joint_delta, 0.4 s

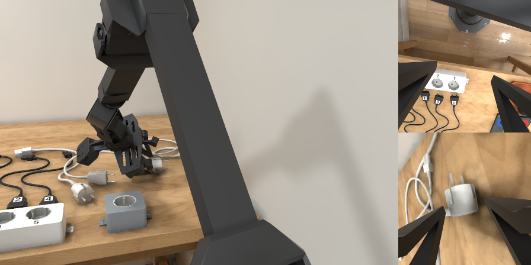R joints 16 42 81 -52 45 -36, 638 -426 30, 49 -44 -75, -85 -5 -53, 47. L joints 64 39 38 2 104 65, 285 -3 220, -3 0 -100, -1 100 0, 66. Camera -122 -383 369, 92 -20 -33, -20 -98 2

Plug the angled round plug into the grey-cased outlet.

R497510491499497500500
